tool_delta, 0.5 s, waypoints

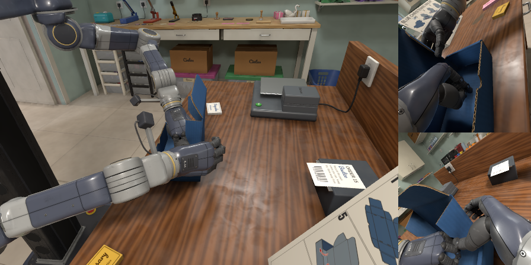R -11 341 486, 8 34 94, 100 0 -9, 60, tips 15 6 124, 21 81 125, 4 81 126, -12 81 122, -28 84 109. L -77 433 555, 7 99 -14, -40 16 90, 0, tips 14 -51 115, 24 -45 124, 3 -46 123, -12 -51 122, -28 -53 109. Base. Camera 448, -2 54 84, 100 4 0

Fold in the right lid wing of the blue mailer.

R493497479502500500497t500502501i500500500m500500500r500500500l500500500 L501506512498500499500t495509505i503494502m499496502r500499500l500500500 B500500500
